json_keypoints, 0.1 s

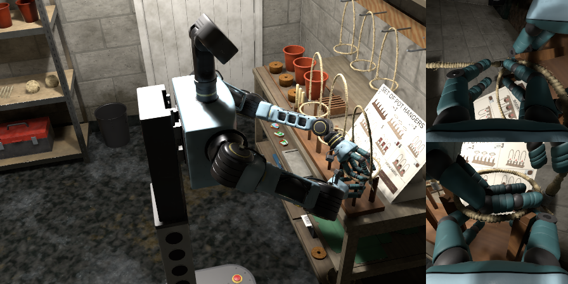R 574 -3 848, 92 38 -9, 39 -92 2, 48, tips 18 -33 131, 19 32 131, -19 31 131, -19 -31 131. L 584 -41 912, 44 -79 -43, -21 38 -90, 19, tips 19 18 131, 19 -18 131, -19 -18 131, -19 18 131. Base. Camera -98 -1105 1931, 11 80 -59, 98 -19 -7
{"right": {"points": [463.5, -48.7, 858.8, 560.6, 28.7, 847.7, 587.0, -34.0, 849.3], "thumb": [18.4, -32.7, 130.6], "index": [18.6, 31.5, 130.8], "middle": [-18.6, 30.9, 130.9], "ring": [-18.6, -31.0, 131.0]}, "left": {"points": [530.9, 53.7, 963.5, 579.5, -33.5, 894.1, 587.7, -48.3, 929.6], "thumb": [18.6, 18.0, 131.3], "index": [18.6, -17.5, 130.8], "middle": [-18.6, -17.5, 130.9], "ring": [-18.6, 18.4, 131.2]}, "base": [0.0, 0.0, 0.000]}

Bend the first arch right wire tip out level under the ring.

{"right": {"points": [463.0, -49.7, 859.1, 558.8, 29.3, 847.9, 586.2, -32.8, 849.5], "thumb": [18.4, -32.5, 130.6], "index": [18.6, 31.2, 130.7], "middle": [-18.6, 31.9, 130.9], "ring": [-18.6, -31.2, 130.9]}, "left": {"points": [529.1, 53.2, 962.7, 579.6, -32.2, 892.2, 588.8, -47.7, 929.9], "thumb": [18.6, 20.3, 131.8], "index": [18.6, -17.8, 130.9], "middle": [-18.6, -18.1, 130.7], "ring": [-18.6, 18.9, 130.8]}, "base": [0.1, -0.1, 0.000]}
